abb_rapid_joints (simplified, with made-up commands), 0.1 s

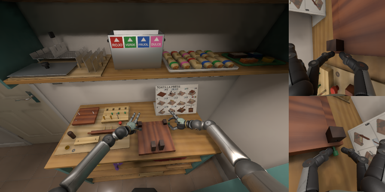R joints 23 34 -24 62 -53 4 65, 629 -226 48, 47 67 -58, 84 -14 52, 21, tips 0 -20 144, 23 103 129, 0 19 146, -23 102 130. L joints 7 21 -31 96 -18 -40 46, 592 64 67, 65 -37 -67, -70 5 -71, 10, tips 0 15 145, 23 -102 129, 0 -13 147, -23 -99 133. Torso joints 922. Base. Head 0 41. Camera 139 0 797, 75 0 -66, 0 -100 0
T_ROB_R: MoveAbsJ [23.2,34.0,-23.6,62.2,-52.7,3.9,65.3], v10, fine, tool0;
T_ROB_R: g_MoveTo 21.4;
T_ROB_R: Set_thumb [0.0,-20.3,144.3];
T_ROB_R: Set_index [23.0,102.8,128.9];
T_ROB_R: Set_middle [0.0,18.8,146.2];
T_ROB_R: Set_ring [-23.0,101.6,130.1];
T_ROB_L: MoveAbsJ [7.3,20.5,-31.0,95.9,-17.6,-40.1,46.0], v10, fine, tool0;
T_ROB_L: g_MoveTo 10.0;
T_ROB_L: Set_thumb [0.0,14.9,145.1];
T_ROB_L: Set_index [23.0,-102.3,129.2];
T_ROB_L: Set_middle [0.0,-12.8,146.8];
T_ROB_L: Set_ring [-23.0,-98.7,132.6];
Set_torso [922.2];
Set_base [0.0,0.0,0.0];
Set_head [-0.1,41.1];

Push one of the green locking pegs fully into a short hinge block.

T_ROB_R: MoveAbsJ [23.1,34.0,-23.6,62.3,-52.7,3.9,65.3], v60, fine, tool0;
T_ROB_R: g_MoveTo 32.4;
T_ROB_R: Set_thumb [0.0,-31.3,147.1];
T_ROB_R: Set_index [23.0,102.9,128.8];
T_ROB_R: Set_middle [0.0,18.9,146.2];
T_ROB_R: Set_ring [-23.0,103.4,128.3];
T_ROB_L: MoveAbsJ [7.5,20.1,-31.5,95.6,-18.2,-39.6,45.8], v80, fine, tool0;
T_ROB_L: g_MoveTo 9.2;
T_ROB_L: Set_thumb [0.0,16.2,145.7];
T_ROB_L: Set_index [23.0,-103.1,129.4];
T_ROB_L: Set_middle [0.0,-10.1,146.8];
T_ROB_L: Set_ring [-23.0,-103.6,127.9];
Set_base [0.2,0.1,0.0];
